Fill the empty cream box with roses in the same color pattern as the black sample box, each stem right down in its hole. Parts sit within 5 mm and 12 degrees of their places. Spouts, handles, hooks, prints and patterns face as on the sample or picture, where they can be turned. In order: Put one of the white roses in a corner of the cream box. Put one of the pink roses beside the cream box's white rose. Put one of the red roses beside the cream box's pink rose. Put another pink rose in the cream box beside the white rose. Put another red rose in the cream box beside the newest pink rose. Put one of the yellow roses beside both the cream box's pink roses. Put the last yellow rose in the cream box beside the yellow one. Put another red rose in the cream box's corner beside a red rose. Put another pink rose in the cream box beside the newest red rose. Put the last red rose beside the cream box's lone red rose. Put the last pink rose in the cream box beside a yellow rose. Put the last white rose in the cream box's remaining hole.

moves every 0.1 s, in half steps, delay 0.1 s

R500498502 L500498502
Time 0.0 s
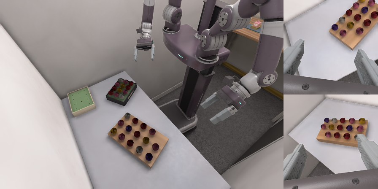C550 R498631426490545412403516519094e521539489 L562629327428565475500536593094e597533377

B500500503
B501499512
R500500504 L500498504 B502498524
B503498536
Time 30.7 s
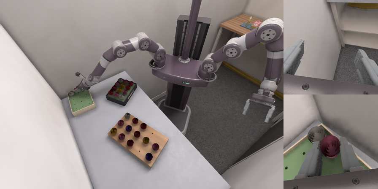C550 R361704439419558511513500599034e458626451 L651682350463565434438536570094e645585410

R500508502
R502510500
R502510500
R502510502
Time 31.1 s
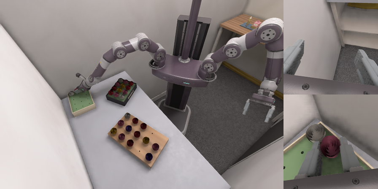C550 R361706439419558511513500599034e458628451 L651682350463565434438536570094e645585410

R500510502
R500510502
R502508500
R502498502
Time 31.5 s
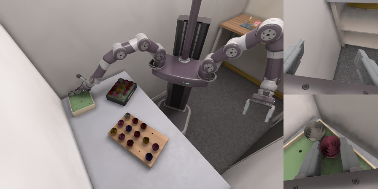C550 R361708439419558511513500599034e458630451 L651682350463565434438536570094e645585410

hold
hold
hold
hold
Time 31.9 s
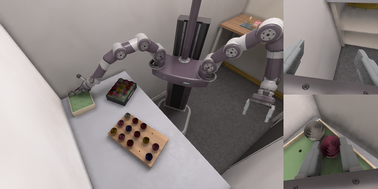C550 R361708439419558511513500599034e458629451 L651682350463565434438536570094e645585410

hold
R500498500500500500509
hold
hold
R502498502
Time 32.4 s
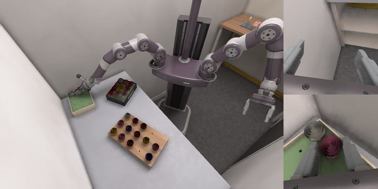C550 R361708439419558511513500599043e457629451 L651682350463565434438536570094e645585410

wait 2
R502478500
R506458496500498500500
R528450480500496500500
R550454464498494500509
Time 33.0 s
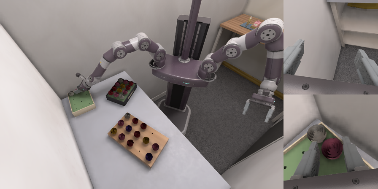C550 R362704438419558510512500599043e459626451 L651682350463565434438536570094e645585410

R568464448500492500500
R580474440500490498500
R584482436500488498500
R586488436500484500500
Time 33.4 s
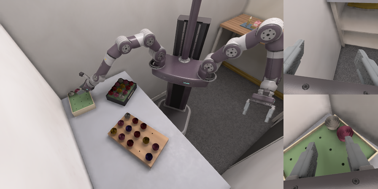C550 R375696428419558505506500600052e468616447 L651682350463565434438536570094e645585410

R586492436500482500500
R586494434500482498500
R586496434500482498500
R586496434500482498500
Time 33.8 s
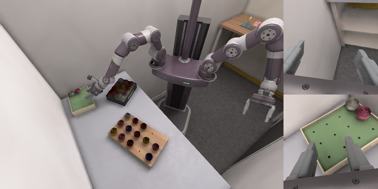C550 R393694413419558495494500600052e479610444 L651682350463565434438536570094e645585410

R586498434500480498500
R586498434500478500500
R586498434500478500500
R586498434498478498500
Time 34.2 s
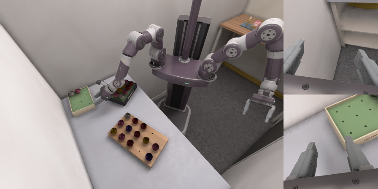C550 R412693399420558484480499598052e489607441 L651682350463565434438536570094e645585410

R586500434498478498500
R586500434500478500500
R586500434500478500500
R586502432500478498500
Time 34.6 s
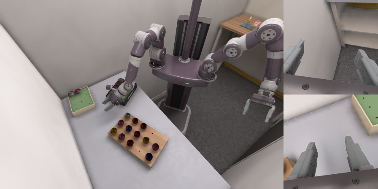C550 R430693384424558471465499593052e498605437 L651682350463565434438536570094e645585410

R586502432500478498500
R588502432500480498500
R586504434500480500500
R586504434498480500500
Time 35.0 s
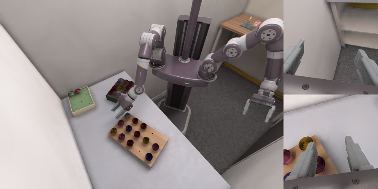C550 R449693370429559461451499587052e506605433 L651682350463565434438536570094e645585410

R586504434498482498500
R584506434500484498500
R578508438500486500500
R572510446500488500500
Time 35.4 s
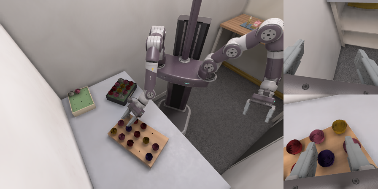C550 R467694355435559452440499580052e513607427 L652682350463565434438536570094e645585410

R558510456498492498500
R544512466498494498500
R530516478
R518516488500496500500
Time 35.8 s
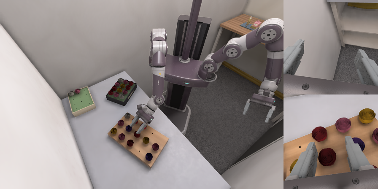C550 R480697345438559448436500577052e519611421 L652682349463565434438536570094e645585410

hold
R502502502
hold
hold
